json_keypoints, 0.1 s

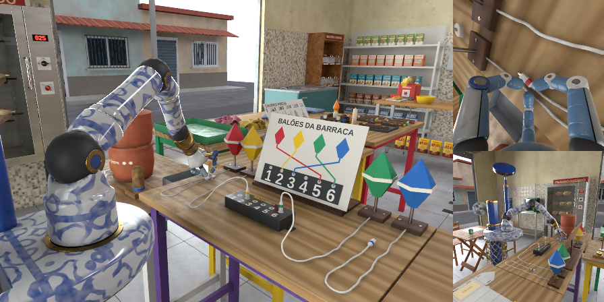R 673 255 817, 57 -7 -82, -81 11 -57, 17, tips 0 -18 130, 14 8 129, -14 8 129. Base. Camera -177 -659 1278, 69 67 -27, 70 -72 1
{"arm": {"points": [605.1, 263.8, 915.6, 688.0, 253.4, 827.5, 658.1, 257.5, 806.5], "thumb": [0.0, -17.6, 130.4], "index": [13.6, 7.8, 129.5], "middle": [-13.9, 7.8, 129.3]}, "base": [0.0, 0.0, 0.000]}

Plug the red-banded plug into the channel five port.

{"arm": {"points": [606.5, 264.6, 906.4, 693.9, 253.9, 821.6, 655.9, 259.1, 794.7], "thumb": [0.0, -21.6, 133.0], "index": [18.2, 10.6, 132.7], "middle": [-18.8, 10.3, 132.9]}}
